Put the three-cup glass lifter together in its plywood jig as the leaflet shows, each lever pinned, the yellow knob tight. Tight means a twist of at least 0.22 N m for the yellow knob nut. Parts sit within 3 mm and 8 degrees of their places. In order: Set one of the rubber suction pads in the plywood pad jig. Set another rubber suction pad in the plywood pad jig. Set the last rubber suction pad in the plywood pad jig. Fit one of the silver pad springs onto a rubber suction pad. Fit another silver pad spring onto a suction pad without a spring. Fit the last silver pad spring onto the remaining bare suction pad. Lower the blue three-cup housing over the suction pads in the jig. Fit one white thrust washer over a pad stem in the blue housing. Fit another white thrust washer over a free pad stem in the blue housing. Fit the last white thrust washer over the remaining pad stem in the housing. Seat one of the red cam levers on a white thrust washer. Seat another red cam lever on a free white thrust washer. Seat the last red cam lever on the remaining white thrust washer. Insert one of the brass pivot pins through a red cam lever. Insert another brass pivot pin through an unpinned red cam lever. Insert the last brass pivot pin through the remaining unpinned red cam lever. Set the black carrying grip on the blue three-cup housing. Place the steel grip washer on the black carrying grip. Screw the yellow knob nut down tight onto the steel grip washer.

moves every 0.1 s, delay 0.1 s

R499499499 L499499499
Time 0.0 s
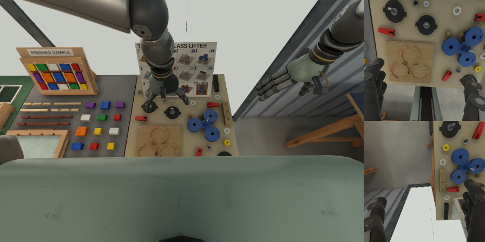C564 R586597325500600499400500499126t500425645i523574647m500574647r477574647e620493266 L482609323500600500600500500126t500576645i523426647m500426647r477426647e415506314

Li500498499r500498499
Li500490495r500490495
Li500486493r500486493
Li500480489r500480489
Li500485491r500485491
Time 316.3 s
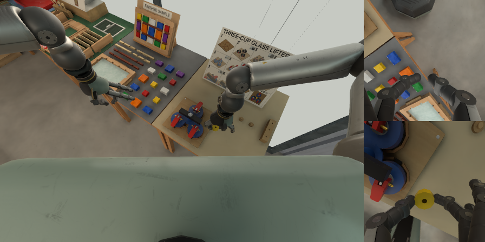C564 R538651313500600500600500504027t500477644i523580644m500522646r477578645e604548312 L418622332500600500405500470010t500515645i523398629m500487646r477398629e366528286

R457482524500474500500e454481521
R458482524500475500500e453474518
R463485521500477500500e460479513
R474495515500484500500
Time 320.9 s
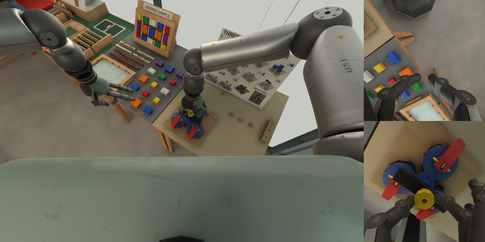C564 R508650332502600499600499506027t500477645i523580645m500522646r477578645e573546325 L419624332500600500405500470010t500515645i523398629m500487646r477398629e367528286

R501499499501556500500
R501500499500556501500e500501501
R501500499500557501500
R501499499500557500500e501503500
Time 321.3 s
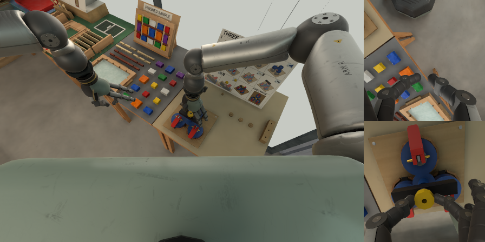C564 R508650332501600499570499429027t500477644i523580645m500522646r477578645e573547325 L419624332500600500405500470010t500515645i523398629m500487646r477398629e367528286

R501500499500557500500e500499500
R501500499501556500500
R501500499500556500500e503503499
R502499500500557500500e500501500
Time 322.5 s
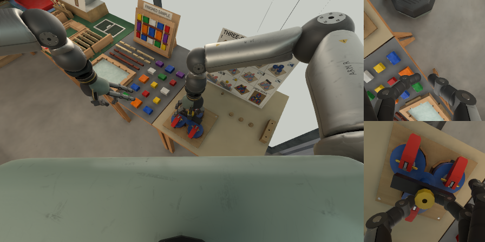C564 R508650333499600500401499512027t500477644i523580645m500522646r477578645e576548324 L419623332500600500405500470010t500515645i523398629m500487646r477398629e367528286

R502500499500557500500t500507498i500499500m500487496
R502500499500557500500t500502499m500496499e499505500
R502500499501552501500t500499500i500501500m500501500e498498501
R501499499501533500500i500501500
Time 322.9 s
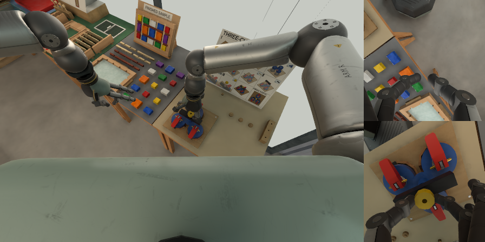C564 R509651333500600501453499588028t500477645i523578645m500522647r477578645e575550324 L419624332500600500405500470010t500515645i523398629m500487646r477398629e367528286

R501499499500511500500m500501500
Rt500499500
Rt500497500m500502500
Rt500495500i500507496m500505500r500508496
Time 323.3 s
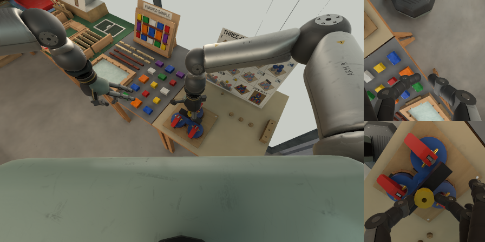C564 R509650333500600501481499598032t500475645i523580645m500524647r477578645e575549324 L418623332500600500405500470010t500515645i523398629m500487646r477398629e367528286

Rt500495500i500513492m500504500r500514493
Rt500497500i500517489m500502500r500514492
Rt500499500i500513491r500513491
R501500499500484500500i500510492r500512491
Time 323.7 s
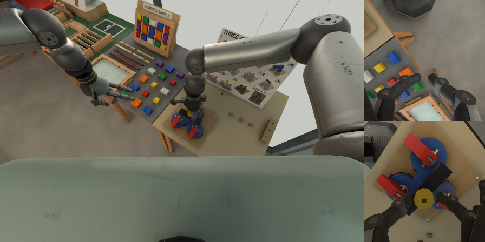C564 R509650332500600501481499598040t500470645i523594636m500528647r477591638e575549324 L418623332500600500405500470010t500515645i523398629m500487646r477398629e367528286

R501500499500461500500i500507495e497491501
R501499499500448500500r500505496
R501498500500446500500r500502498
R500499499499446500500i500501499e493487501
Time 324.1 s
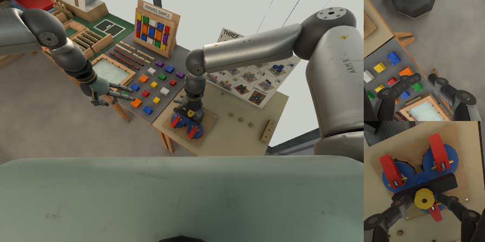C564 R509650333499600501429499570040t500470645i523602630m500528647r477601630e574546325 L418623332500600500405500470010t500515645i523398629m500487646r477398629e367528286

R500499499500446500500
R501499500500445500500
R501500499500445500500e492486501
R500499499500446500500
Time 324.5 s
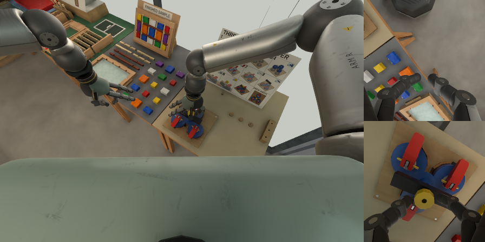C564 R508650333499600500400499495040t500470645i523602629m500528647r477602629e572541325 L418624332500600500405500470010t500515645i523398629m500487646r477398629e367528286

R500499499500445500500
R500500499500444499500
R500499499500445500500e488484499
R501499498500445500500
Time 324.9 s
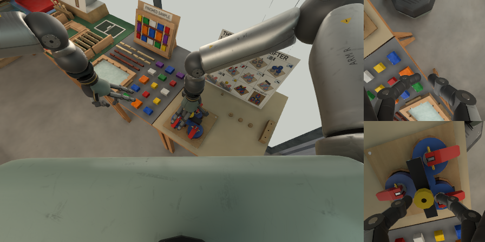C564 R508651333500600499436499423040t500470645i523602629m500528647r477602629e568536325 L418625332500600500405500470010t500515645i523398629m500487646r477398629e367528286

R501499498500445500500
R501499499500444500500
R501500498500445500500e493494500
R501499498500446500500e496497500
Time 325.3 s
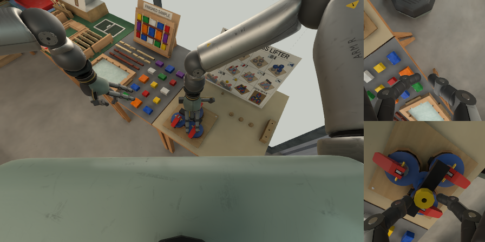C564 R508650333500600499514499401040t500470645i523602629m500528647r477602629e563528325 L419623332500600500405500470010t500515645i523398629m500487646r477398629e367528286

R501499498500444500500e500503501
R501499498500444500500
R502500498500445500500e499500500
R502500499501446500500e500501500
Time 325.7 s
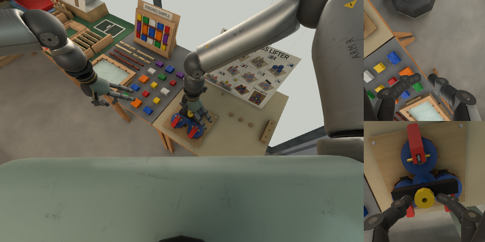C564 R508650332501600499583499444040t500470645i523602629m500528647r477602629e562527325 L419624332500600500405500470010t500515645i523398629m500487646r477398629e367528286

R502499499500445500500e501501500
R501499499500445500500e499499500
R501500499500444500500e500501500
R502499499500446500500e503505501
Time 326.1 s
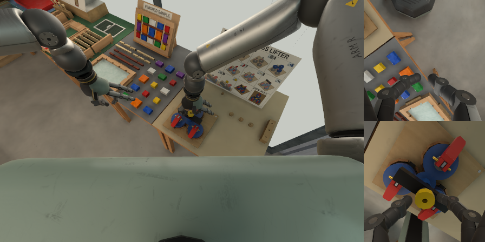C564 R508650332500600500597500524040t500470645i523602629m500528647r477602629e562527325 L419623332500600500405500470010t500515645i523398629m500487646r477398629e367528286

R502499499500446500500m500499500e502501500
R502499499500446500500t500504500m500495500
R501499499500445500500t500505500m500494500
R501499499500461500500m500494500
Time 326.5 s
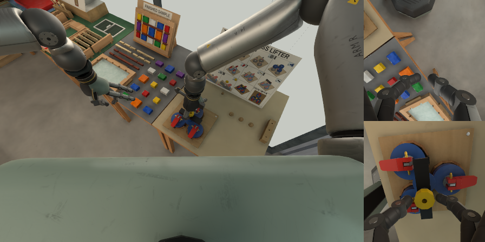C564 R509650332500600500557500582038t500471645i523602629m500527647r477602629e562525324 L418623332500600500405500470010t500515645i523398629m500487646r477398629e366528286

R501500499499484500500t500505500m500494500
R501499499t500505500m500499500
Rt500505500
Rt500501499m500494498
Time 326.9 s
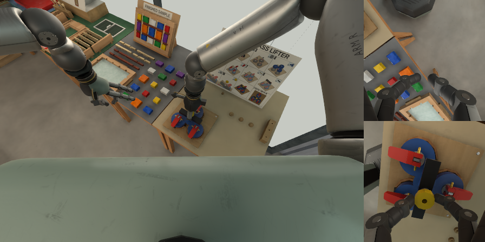C564 R509650332500600499525501597029t500476645i523602629m500523647r477602629e560523324 L419623332500600500405500470010t500515645i523398629m500487646r477398629e367528286

R501499499501502500500t500504498i500497503m500488496r500497503
R501499499501520500500t500508497i500494505m500482494r500494505
R501499498500543500500t500509497i500494505r500494505
R500499498500554501500i500494505r500494505
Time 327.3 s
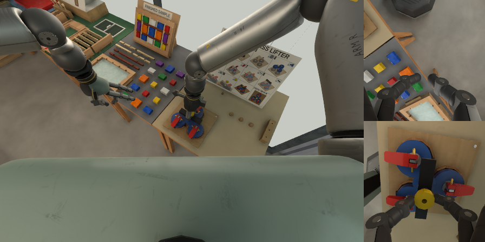C564 R509650332500600500538500593027t500477644i523600631m500521647r477600631e561524324 L419623332500600500405500470010t500515645i523398629m500487646r477398629e367528286

R500499498500557501500i500494505r500494505
R500499498500559500500i500493505r500493505
R500499498500558500500i500493505r500493505
R500499498501558500500e506513501
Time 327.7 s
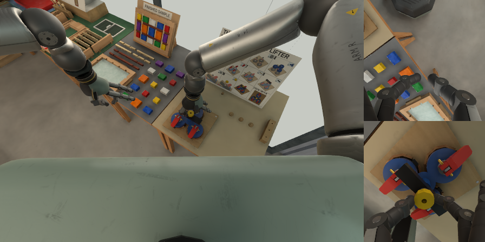C564 R508650332500600499594500533026t500477644i523593637m500521647r477593637e566531325 L418623332500600500405500470010t500515645i523398629m500487646r477398629e366528286

R499499498501558500500i500496503r500495503
R500499499500558501500
R500499499500558501500i500499500
R500499499500558501500i500501499r500498501
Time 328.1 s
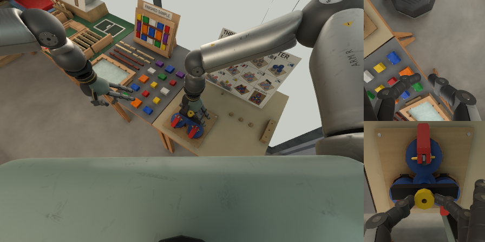C564 R508650332500600500580500440026t500477644i523587641m500521647r477586642e570538325 L418623332500600500405500470010t500515645i523398629m500487646r477398629e367528286

R500499499500559500500r500497501e504513500
R500499500501558500500
R500499500501558500500m500485495r500497501
R500499500500557501500r500496502
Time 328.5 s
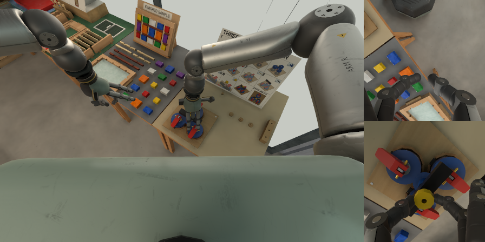C564 R508651332500600500505500400026t500477644i523584643m500521647r477582643e572544325 L418624332500600500405500470010t500515645i523398629m500487646r477398629e366528286

R501499500500558501500e501507500
R501499500500558500500e497498501
R501499500500558500500
R501499500501558500500e499499500
